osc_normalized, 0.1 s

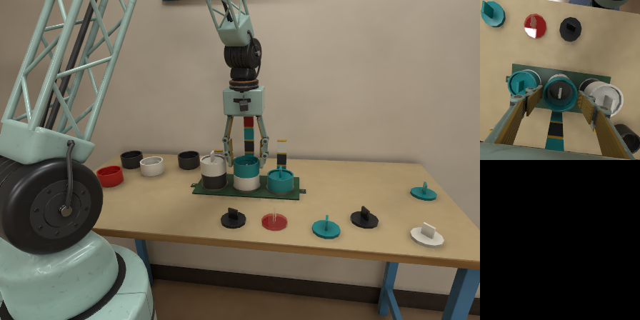R 536 -354 887, 0 0 -100, 23 97 0, 93. Base. Camera -392 -301 1289, 92 -3 -39, -5 -100 -3

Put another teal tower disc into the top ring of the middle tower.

[0.000, 0.000, 0.021, 0.000, 0.000, 0.000, -0.17, 0.000, 0.000, 0.000]
